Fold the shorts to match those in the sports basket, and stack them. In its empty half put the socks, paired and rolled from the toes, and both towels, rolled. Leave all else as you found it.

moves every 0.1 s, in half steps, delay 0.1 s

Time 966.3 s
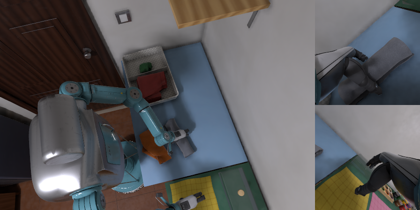C568 R525764229526596509591472530080t515499624i521594626m504594625e455698159 L515804313503600502413503451096t515512623i521398625m504394626e449733354

L500516500
L500512500
hold
hold
hold
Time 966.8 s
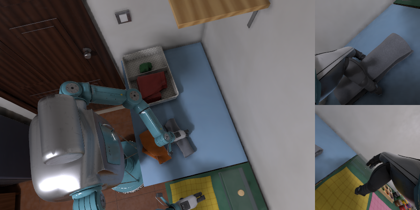C568 R525764229526596509591472530080t515499624i521594626m504594625e455698159 L515807313503600502413503451096t515512623i521398625m504394626e448734353

Lt500490501i500503500m500504499
Li500503500m500505499
Lt500490502i500502500
Lt500492500m500505500
Lt500493500i500496498m500506500
Lt500496500i500496498m500506500
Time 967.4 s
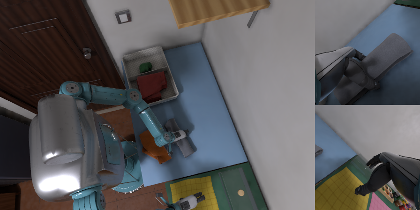C568 R525764229526596509591472530080t515499624i521594626m504594625e455698159 L515807313503600502413503451079t515498624i521405627m504402625e448734353

Lt500494500i500491497m500506500
Lt500494500m500506500
Lm500506500
Lt500495500m500505500
Lt500495500m500505500
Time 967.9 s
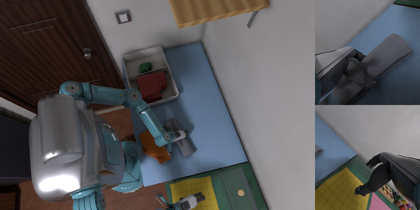C568 R525764229526596509591472530080t515499624i521594626m504594625e455698159 L515807313503600502413503451071t515492624i521401626m504410625e448734353

Lm500505500
Lt500496500m500505500
Lt500497500m500505500
Lt500497500m500505500
Lt500497500m500505500
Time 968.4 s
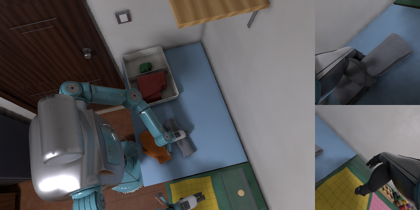C568 R525764229526596509591472530080t515499624i521594626m504594625e455698159 L515807313503600502413503451063t515486624i521400626m504417625e448734353

Lm500505500
Lt500497500m500505500
Lm500505500
Lt500497500m500505500
Lm500505500
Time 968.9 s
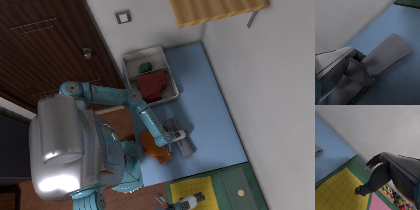C568 R525764229526596509591472530080t515499624i521594626m504594625e455698159 L515807313503600502413503451056t515483624i521400626m504425625e448734353

Lm500505500
Lt500497500m500505500
Lm500505500
Lm500505500
Lt500497500m500505500
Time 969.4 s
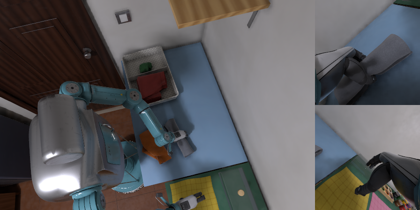C568 R525764229526596509591472530080t515499624i521594626m504594625e455698159 L515807313503600502413503451051t515481624i521400626m504431625e448734353

Lm500505500
Lt500497500m500505500
Lt500497500m500506500
Lt500497500m500506500
Lt500497500m500506500
